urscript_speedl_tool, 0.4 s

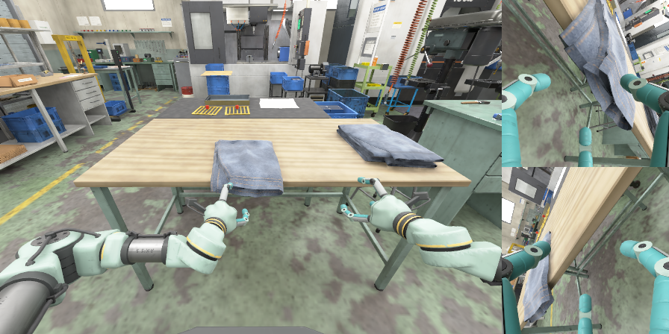R 332 398 465, -14 31 94, 5 95 -30, 93, tips 0 -54 147, 48 27 147, -48 28 147. L -68 429 480, 13 31 94, 4 -95 30, 94, tips 0 55 146, 48 -27 147, -48 -28 147. Base. Head 0 32. Camera 427, 0 53 85, 100 0 0

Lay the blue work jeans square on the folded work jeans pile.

speedl(in_tool([-0.062, 0.005, 0.013, 0.00, 0.00, 0.00]), a=5) # right
rq_move(82) # right
set_thumb([0.000, -0.006, 0.000]) # right
set_index([0.005, 0.004, 0.000]) # right
set_middle([-0.004, 0.002, 0.000]) # right
speedl(in_tool([0.000, 0.000, 0.000, 0.00, 0.00, 0.00]), a=5) # left
rq_move(83) # left
set_thumb([0.000, 0.006, 0.000]) # left
set_index([0.006, -0.004, 0.000]) # left
set_middle([-0.005, -0.001, 0.000]) # left
set_base([0.000, 0.000, 0.000])
set_head([0.00, 0.00])
